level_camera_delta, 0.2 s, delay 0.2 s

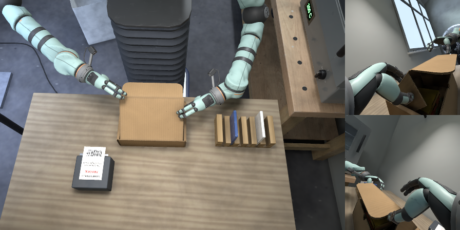R -172 797 424, 74 66 -13, 40 -59 -70, 57, tips 14 4 105, 18 74 105, 3 74 105. L 42 852 376, -74 66 -6, 44 56 70, 37, tips 13 -15 104, 18 -64 105, 4 -64 105. Camera 977, 1 92 39, 100 -1 0

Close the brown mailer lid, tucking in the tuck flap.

R586483519498499500499t499500500i500500500m500500500 L500500500500500500481t501492499i500504500m500503500
